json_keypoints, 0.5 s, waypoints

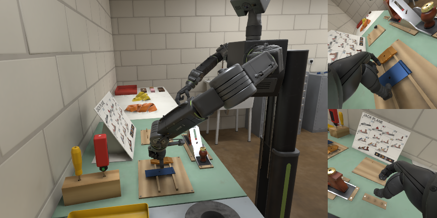R 347 -279 1029, -3 37 -93, 100 8 0, 32, tips 12 17 104, 20 62 105, 5 62 106, -8 34 56, -18 34 49. L 471 227 906, 2 -1 -100, -19 98 -1, 37, tips 13 -5 95, 13 -73 96, 5 -37 63, -8 -34 56, -18 -33 50. Base. Camera 420 1017 1357, 4 -96 -27, -100 -3 -3
{"right": {"points": [351.0, -323.1, 1140.5, 321.1, -281.2, 1029.0, 373.3, -276.7, 1029.0], "thumb": [12.5, 16.7, 104.3], "index": [19.8, 61.6, 105.3], "middle": [5.1, 61.7, 105.6], "ring": [-8.4, 34.2, 55.5], "little": [-18.5, 33.7, 49.3]}, "left": {"points": [468.5, 228.4, 1025.7, 465.0, 255.1, 905.3, 476.1, 199.1, 906.1], "thumb": [12.9, -5.3, 95.2], "index": [13.0, -73.4, 95.6], "middle": [5.0, -36.6, 62.6], "ring": [-8.4, -33.9, 55.6], "little": [-18.0, -32.8, 50.0]}, "base": [0.0, 0.0, 0.000]}

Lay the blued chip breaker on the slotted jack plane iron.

{"right": {"points": [351.1, -323.3, 1140.5, 320.9, -281.4, 1029.0, 373.5, -276.9, 1028.9], "thumb": [11.7, 16.4, 104.3], "index": [19.8, 61.1, 105.3], "middle": [5.0, 61.6, 105.5], "ring": [-8.4, 34.2, 55.6], "little": [-18.0, 33.4, 48.4]}, "left": {"points": [471.9, 226.6, 998.1, 466.1, 254.8, 878.1, 477.3, 198.3, 878.1], "thumb": [12.8, -5.0, 94.9], "index": [13.0, -73.7, 95.6], "middle": [4.9, -36.6, 62.7], "ring": [-8.4, -34.0, 56.2], "little": [-17.6, -32.2, 50.1]}}
